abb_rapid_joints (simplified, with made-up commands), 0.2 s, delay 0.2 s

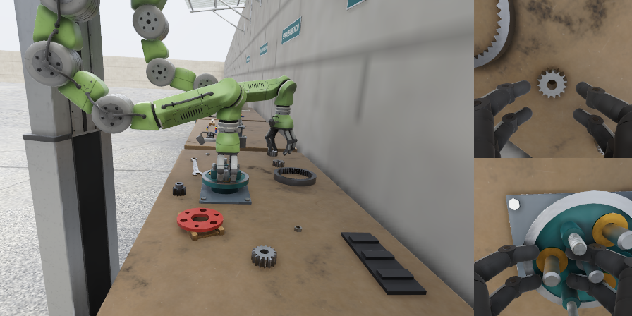R joints -23 -15 52 71 129 137 47, 438 -42 50, 0 0 -100, -26 97 0, 26, tips 19 -21 130, 18 21 130, -18 22 131, -18 -21 131. L joints 17 12 52 34 139 120 93, 571 351 69, 1 1 -100, -88 47 -1, 52, tips 18 34 146, 18 -34 147, -18 -34 147, -18 34 147. Torso joints 785. Base. Camera 628 -853 346, -19 95 -26, 98 21 5
T_ROB_R: MoveAbsJ [-23.4,-15.2,51.7,71.1,128.5,136.7,46.7], v10, fine, tool0;
T_ROB_R: g_MoveTo 26.3;
T_ROB_R: Set_thumb [18.7,-21.3,130.2];
T_ROB_R: Set_index [18.4,21.0,130.4];
T_ROB_R: Set_middle [-18.4,22.2,130.6];
T_ROB_R: Set_ring [-18.4,-21.2,130.5];
T_ROB_L: MoveAbsJ [17.3,11.6,52.1,34.5,138.9,120.1,93.4], v10, fine, tool0;
T_ROB_L: g_MoveTo 51.8;
T_ROB_L: Set_thumb [18.4,33.9,146.5];
T_ROB_L: Set_index [18.4,-33.9,146.5];
T_ROB_L: Set_middle [-18.4,-33.6,146.6];
T_ROB_L: Set_ring [-18.4,33.9,146.5];
Set_torso [785.1];
Set_base [0.0,0.0,0.0];

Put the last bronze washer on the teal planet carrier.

T_ROB_R: MoveAbsJ [-22.7,-18.5,60.6,70.6,121.9,145.3,39.8], v200, fine, tool0;
T_ROB_R: g_MoveTo 26.2;
T_ROB_R: Set_thumb [18.7,-20.7,130.3];
T_ROB_R: Set_index [18.4,21.6,130.5];
T_ROB_R: Set_middle [-18.4,22.3,130.7];
T_ROB_R: Set_ring [-18.4,-21.7,130.8];
T_ROB_L: MoveAbsJ [17.3,13.5,50.3,33.3,139.2,119.9,94.8], v40, fine, tool0;
T_ROB_L: g_MoveTo 52.3;
T_ROB_L: Set_thumb [18.4,34.2,146.8];
T_ROB_L: Set_index [18.4,-34.2,146.6];
T_ROB_L: Set_middle [-18.4,-33.3,146.7];
T_ROB_L: Set_ring [-18.4,34.2,146.6];
